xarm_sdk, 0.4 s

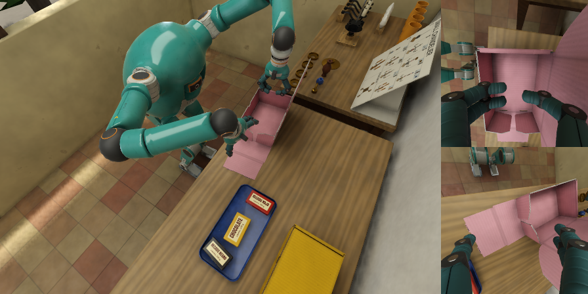R 512 -204 142, -2 47 -88, 17 87 46, 126, tips 0 -75 145, 12 74 146, -12 74 146. L 514 58 135, -1 1 -100, 100 5 -1, 22, tips 0 20 129, 12 -19 131, -12 -19 131. Base. Camera 715 -604 785, -32 43 -84, 85 52 -6
right.set_servo_cartesian([512.0, -203.7, 141.6, 152.4, -5.2, 172.0])
right.set_gripper_position(850)
right.move_thumb(0.0, -74.9, 145.4)
right.move_index(11.5, 73.8, 146.5)
right.move_middle(-11.5, 73.8, 146.5)
left.set_servo_cartesian([514.2, 57.7, 135.2, -179.6, -0.4, 92.8])
left.set_gripper_position(148)
left.move_thumb(0.0, 19.8, 129.3)
left.move_index(11.5, -19.3, 130.8)
left.move_middle(-11.5, -19.3, 130.6)
base.move(0.0, 0.0, 0.0)

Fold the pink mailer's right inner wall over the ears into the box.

right.set_servo_cartesian([513.6, -215.2, 129.9, 156.4, -3.8, 174.0])
right.set_gripper_position(723)
right.move_thumb(0.0, -62.2, 145.6)
right.move_index(11.5, 61.0, 146.7)
right.move_middle(-11.5, 60.9, 146.7)
left.set_servo_cartesian([514.7, 55.9, 115.4, -179.6, -0.4, 92.8])
left.set_gripper_position(373)
left.move_thumb(0.0, 37.3, 135.9)
left.move_index(11.5, -38.6, 140.3)
left.move_middle(-11.5, -38.6, 140.1)
base.move(-0.1, -0.1, 0.0)
